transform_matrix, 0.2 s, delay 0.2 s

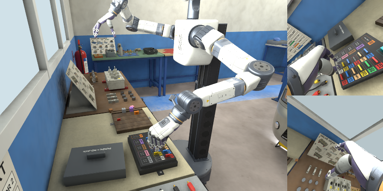R 595 -63 1262, 0 0 -100, 100 0 0, 96, tips 15 -12 123, 21 106 124, 4 106 125, -13 107 122, -28 104 102. L 421 586 888, 5 0 -100, -99 -11 -5, 5, tips 15 -34 124, 16 -62 125, 6 -45 63, -10 -43 56, -22 -41 51. Base. Camera 579 1133 1352, -17 -90 -39, -98 19 0
right matrix: -0.001 1.000 0.001 0.595 1.000 0.001 0.001 -0.063 0.001 0.001 -1.000 1.262; gripper: 0.096; thumb: 0.015 -0.012 0.123; index: 0.021 0.106 0.124; middle: 0.004 0.106 0.125; ring: -0.013 0.107 0.122; little: -0.028 0.104 0.102
left matrix: 0.107 -0.993 0.047 0.421 -0.994 -0.107 -0.002 0.586 0.007 -0.047 -0.999 0.888; gripper: 0.005; thumb: 0.015 -0.034 0.124; index: 0.016 -0.062 0.125; middle: 0.006 -0.045 0.063; ring: -0.010 -0.043 0.056; little: -0.022 -0.041 0.051
base: 0.000 0.000 0.000

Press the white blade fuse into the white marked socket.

right matrix: -0.001 1.000 0.000 0.595 1.000 0.001 0.001 -0.063 0.001 0.000 -1.000 1.261
left matrix: 0.110 -0.993 0.047 0.419 -0.994 -0.110 0.003 0.600 0.002 -0.047 -0.999 0.869; gripper: 0.000; thumb: 0.016 -0.047 0.119; index: 0.018 -0.049 0.121; ring: -0.010 -0.042 0.056; little: -0.021 -0.041 0.051
